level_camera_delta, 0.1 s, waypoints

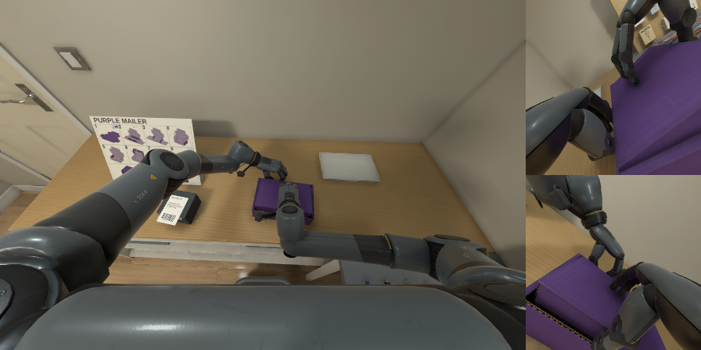R 79 618 313, 3 97 22, 16 -22 96, 76, tips 17 -2 123, 28 90 125, 6 90 125, -16 90 121. L 66 664 435, 32 94 -11, -94 33 7, 16, tips 17 -31 124, 25 -63 125, 6 -63 124, -14 -63 121. Base. Head 0 55. Camera 710, 0 82 57, 100 0 0

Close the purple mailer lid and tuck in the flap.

R500500501499500500484t501513501i500499500m500500500r500500500 L500500500500500500501t500500500i500499500m500500500r500500500 B500500500 E497499
